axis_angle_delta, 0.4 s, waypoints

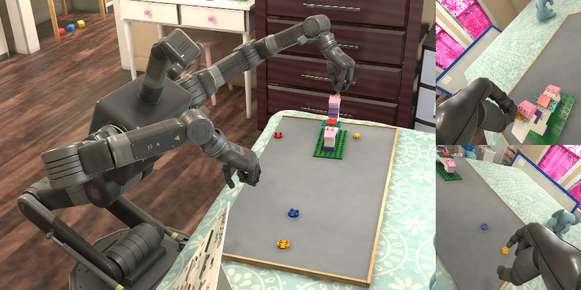R 549 -154 189, -7 10 -99, 81 58 0, 24, tips 15 21 124, 15 76 125, 6 44 74, -10 40 66, -21 39 60. L 558 482 196, 7 -9 -99, -96 25 -9, 0, tips 15 -40 123, 24 -49 125, 6 -51 124, -10 -41 60, -22 -41 54. Base. Camera 1181 -1218 1000, -48 73 -49, 85 52 -5

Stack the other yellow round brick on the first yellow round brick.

right position: 4.6 2.9 -4.5; rotation: 0.66 0.39 -0.65 15.0; gripper: 1.3; thumb: 0.0 0.5 0.0; index: 0.0 -0.8 0.0; middle: 0.1 0.0 0.0; ring: 0.0 0.0 -0.1; little: 0.0 0.0 -0.1
left position: -0.4 -0.1 -0.1; thumb: 0.1 -0.1 0.0; index: -0.1 0.1 -0.1; middle: 0.0 0.0 0.0; ring: 0.0 0.0 0.0; little: 0.1 0.0 -0.1
base: 0.0 0.0 0.0
